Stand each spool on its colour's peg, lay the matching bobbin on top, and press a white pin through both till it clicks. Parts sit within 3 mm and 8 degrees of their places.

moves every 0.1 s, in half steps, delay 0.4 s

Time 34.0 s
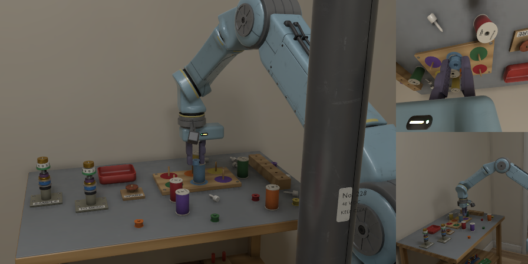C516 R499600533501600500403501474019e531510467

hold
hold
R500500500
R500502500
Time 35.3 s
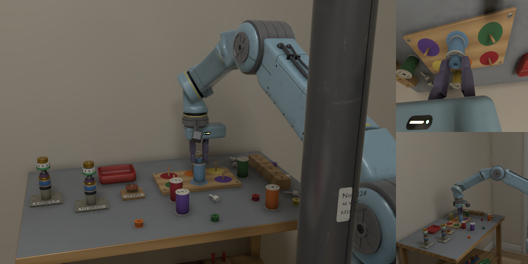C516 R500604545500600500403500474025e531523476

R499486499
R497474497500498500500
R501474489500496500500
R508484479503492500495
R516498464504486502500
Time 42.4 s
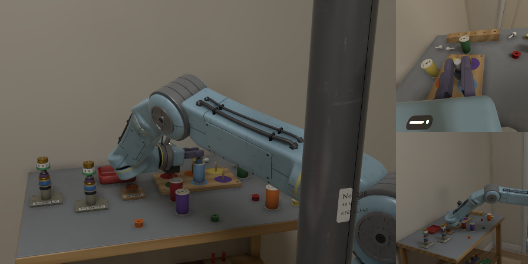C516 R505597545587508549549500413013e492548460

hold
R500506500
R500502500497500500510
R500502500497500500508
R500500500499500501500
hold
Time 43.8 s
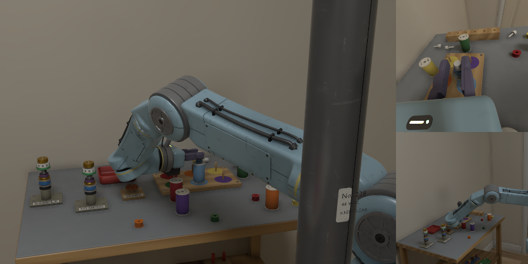C516 R505597544587509549549499413021e492548460

R564504526474502545500e594426541
R565512527472500547507e604436543
R564520528474500548500e607450540
R561526526474500548500
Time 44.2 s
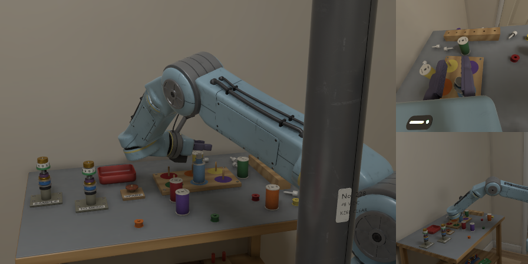C516 R511594547584526548550499413028e498537462

R558528525475500547500
R557526524475500544500
R544520519480500534500
R532516514488500525500
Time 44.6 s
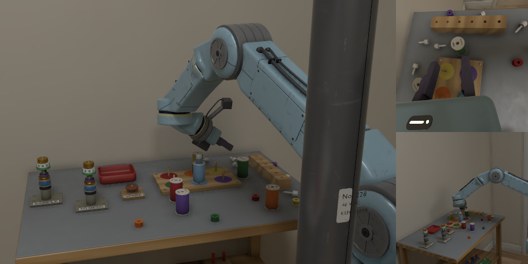C516 R525597553568562538550499413040e520524471

R517510506494500514500
hold
hold
hold
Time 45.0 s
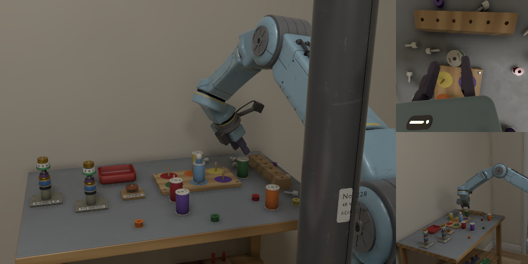C516 R536602557547584527550499413040e540521478

R500514500
R500530500
R500542500
R500542500
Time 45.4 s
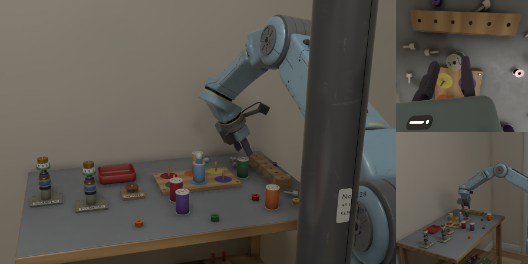C516 R537603558544586525550500413040e544521479

R499534501
R499524501
R500512500
hold
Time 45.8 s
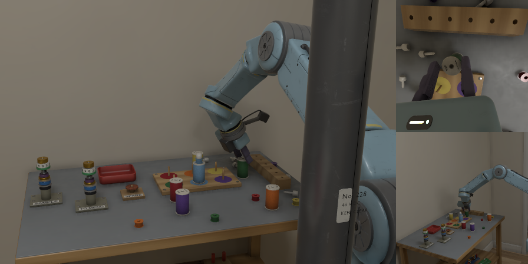C516 R537609558544586525550500413040e543524481

R500500500
R500500500499500501489
R499500501
hold
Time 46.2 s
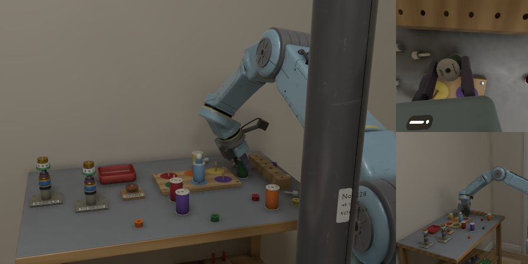C516 R537614558544586525550500413040e542527482

hold
R500500500500500500495
hold
hold
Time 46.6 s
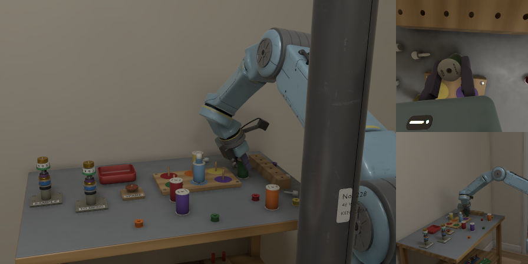C516 R537614558543587525550499413032e543527482

R500482500
R497466500
R487452495
R474448489
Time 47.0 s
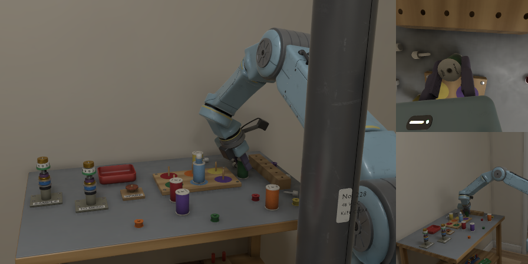C516 R537614558543587525550499413031e543527482

R451442479
R433440471
R422436468
R420438465
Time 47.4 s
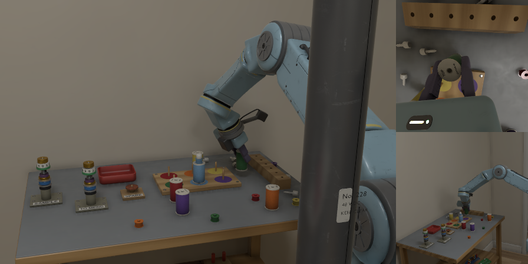C516 R535606557543587525550500413031e543524481

R415452463e460486477
R410470463
R410492463
R415514463
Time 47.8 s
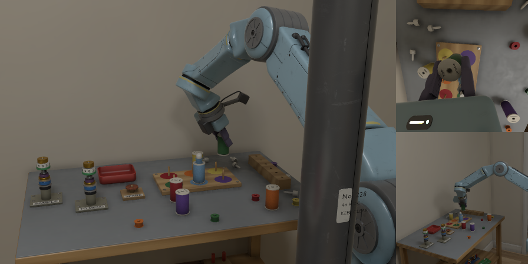C516 R521593551543587525550500413031e536517475

R429540470
R444558478
R462558486
R475544490
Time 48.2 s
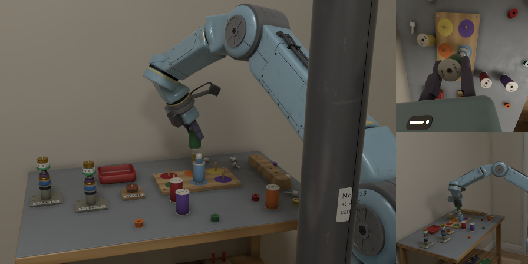C516 R501588543543587525550500413031e526516470

R489522494
hold
R500500500
hold
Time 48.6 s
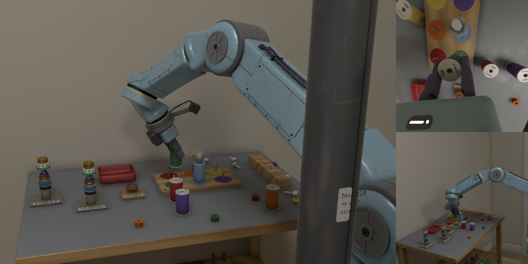C516 R490599539544587525550499413031e518523469

R500502500
R501510501
R503520500
R501524499
R500524500501500499500
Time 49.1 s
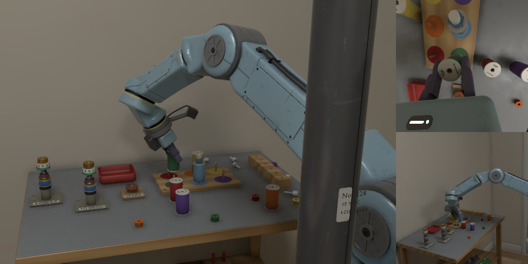C516 R490600538543587525550500413031e516525470

R499526501
R500530500
R500526500
R500518500500500500510
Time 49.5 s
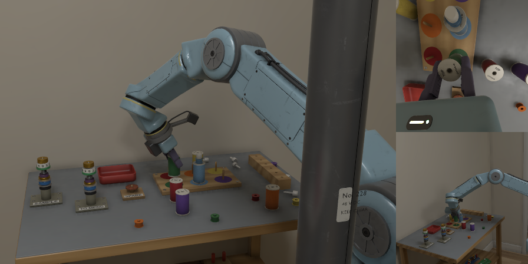C516 R490605538544587525550500413031e516526470

R500508500500500500508
hold
hold
hold
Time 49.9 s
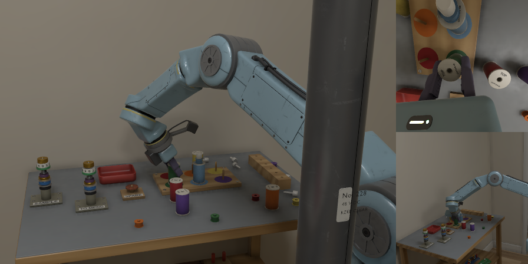C516 R490610538544586525550500413032e515529471

hold
R499482499
R502464496
R506454486500502503500
R512456475498504504500e526454490
R523470454495508507500
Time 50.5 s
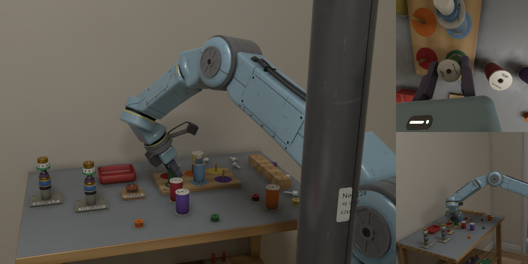C516 R490611538544586525550499413040e515530472

R536490432494512511491
R542512416492514512500
R547526403494516514487
R548534402494518514500
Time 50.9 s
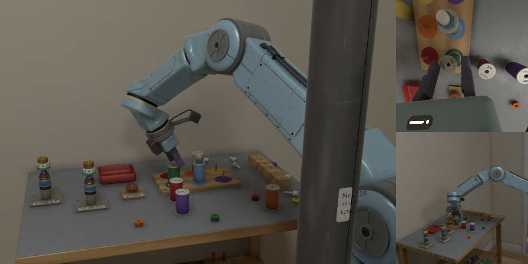C516 R492601534543587524548500412040e518522469

R547536403492518515500
R542536413494514514500
R539534421495514513500
R531528436497512511500
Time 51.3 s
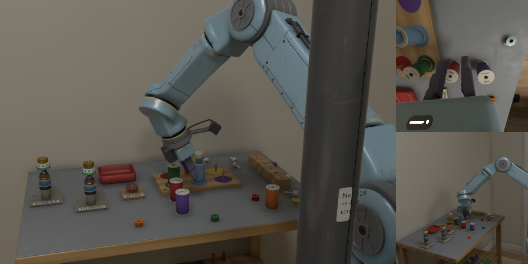C516 R501605515536592515539500408026e528509465

R522522456497508508500
R511512476
hold
hold
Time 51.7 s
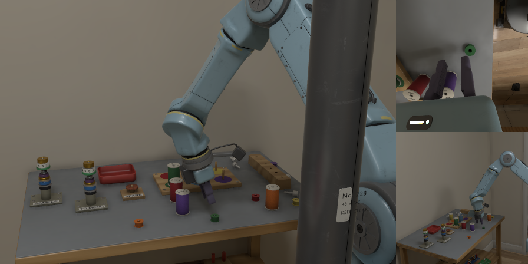C516 R510612497528596508528500404026e535501461

hold
R500514500
R500526503
R500528503
R500524503
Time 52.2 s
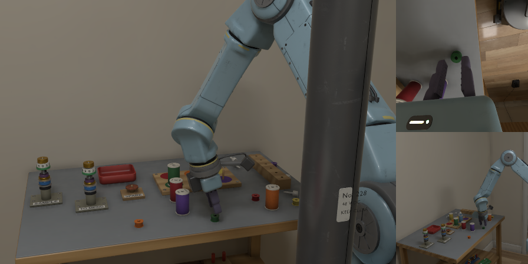C516 R512614492525596507526500403026e537500461

hold
R500504500
hold
R500500500500500500491
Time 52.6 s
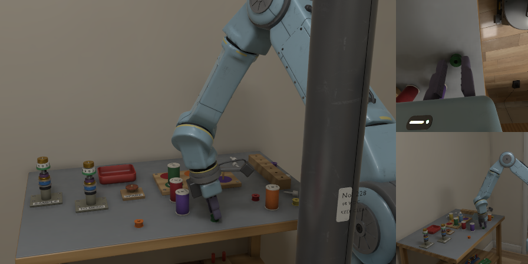C516 R512619493526596507526500403026e536502463

R499500501
hold
R499500501500500500496
R500500500
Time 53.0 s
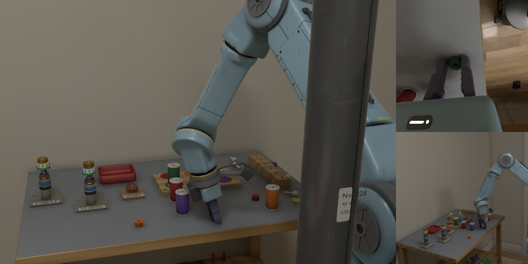C516 R512620493526596507526500403026e535503463

hold
hold
hold
R498488504
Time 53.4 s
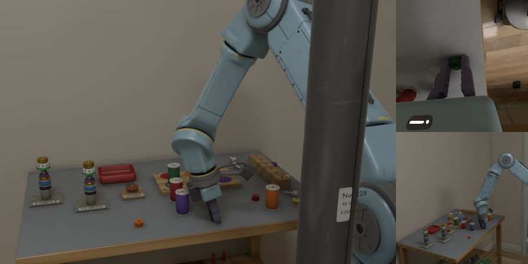C516 R512620493526596507526500403019e535504464

R495474510
R488466522
R478462539
R470458557
R463456569
R457458580
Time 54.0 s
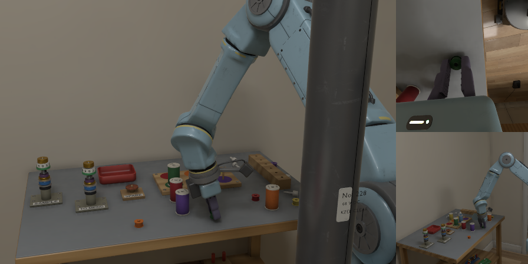C516 R512618494526596507526500403019e536502463

R454462586
R452468587
R452474587
R455482584
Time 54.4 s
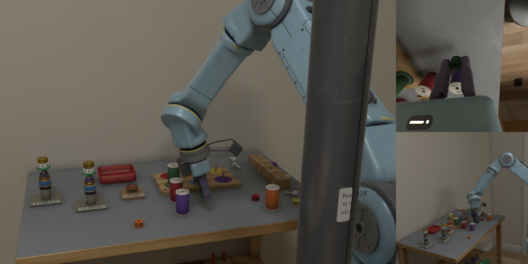C516 R506609505526596507526500403019e536503464

R458488579
R467494562
R477498543
R488498522
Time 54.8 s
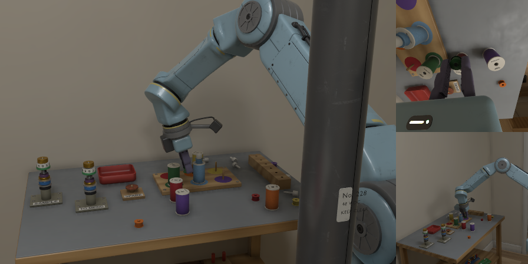C516 R495601524526596506526499403019e531513469

hold
hold
R500500500
R500502500
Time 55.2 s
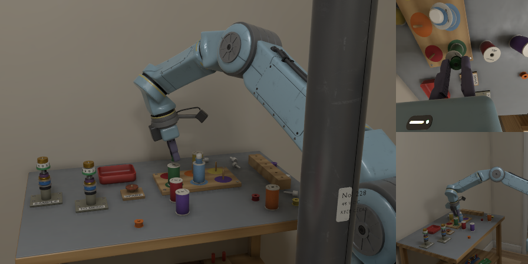C516 R488599538526596506526499403019e523526474

R500512500
R500520500
R500520500
R501514501500500500510
R501508501500500500507
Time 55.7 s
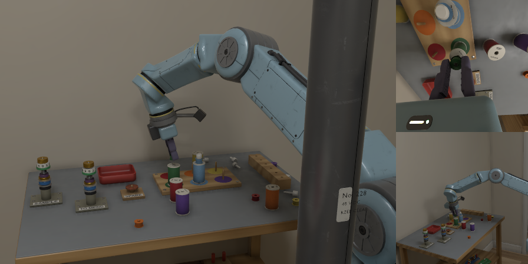C516 R487599539526596507526500403019e523527475

R500502500
hold
hold
hold
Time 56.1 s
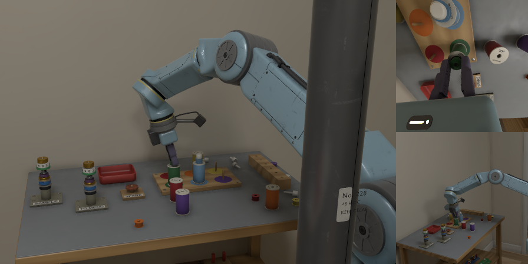C516 R487603539526596507526500403021e522529475

R501486499
R504474496501502501500e514482498
R516470494498504504500
R530476494498508507500
R549480491498512513500
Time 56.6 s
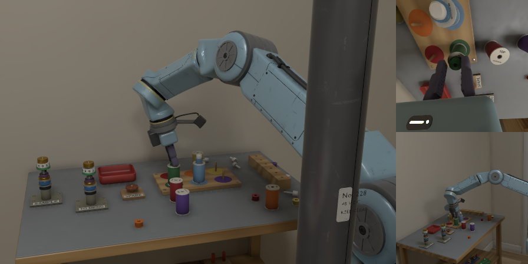C516 R487603539526596507526500403026e522529475

R566484486496516517500
R583492484496522522500
R594500482496524525495
R600510482497524527500
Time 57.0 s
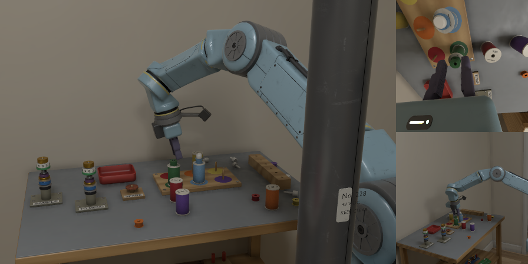C516 R491598538523597505523500403026e527523475

R597520482500524527500
R596526483502526526500
R596526483502526526500
R594526485502524526500
